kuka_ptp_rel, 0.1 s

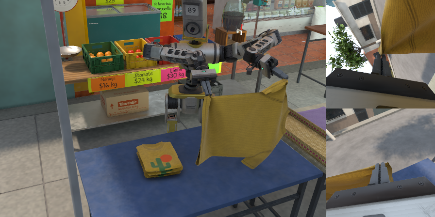R joints 110 11 -97 66 57 -54 -117, 694 -4 478, 89 15 -44, 15 -99 -3, 3. L joints 132 38 -125 90 -137 74 -32, 637 337 535, 80 56 -20, -46 36 -81, 3. Torso joints 464. Base. Camera 1948 -224 1091, -88 2 -48, 1 100 2

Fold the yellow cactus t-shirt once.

R: PTP_REL {A1 -0.65, A2 -0.75, A3 -0.14, A4 -1.76, A5 -0.63, A6 1.12, A7 -0.33}
R: GRIP(0.0)
L: PTP_REL {A1 -1.00, A2 -0.86, A3 0.11, A4 -1.89, A5 -0.35, A6 -0.86, A7 0.19}
L: GRIP(2.6)
